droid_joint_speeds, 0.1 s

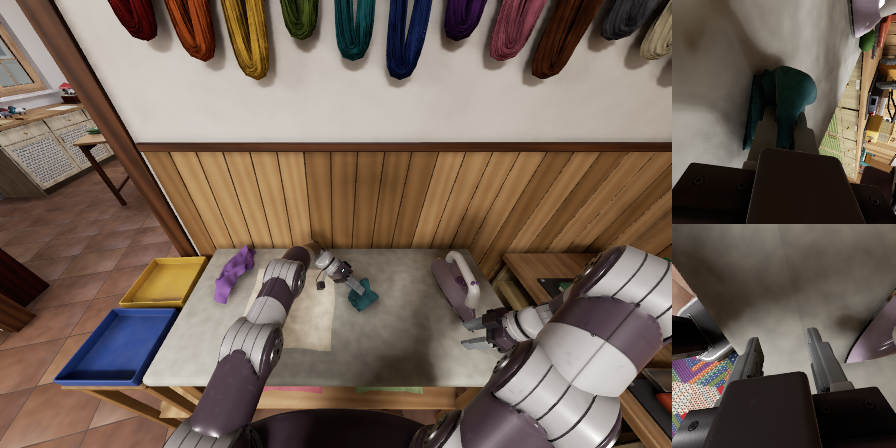R joints 53 35 4 115 -141 -47 32, 349 -383 962, 23 45 -86, 89 -46 -1, 50. L joints -11 83 -5 50 -126 -79 124, 541 -85 899, -36 -73 -57, -49 -37 79, 18. Torso joints 732. Base. Camera 52 -2 1621, 77 0 -63, 0 -100 0

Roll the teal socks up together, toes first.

[-0.01, 0.00, 0.00, 0.00, 0.00, 0.00, 0.01, 0.47, 0.00, 0.01, 0.00, -0.01, 0.00, -0.01, 0.00, 0.84, -0.001, 0.000, 0.000, 0.00]
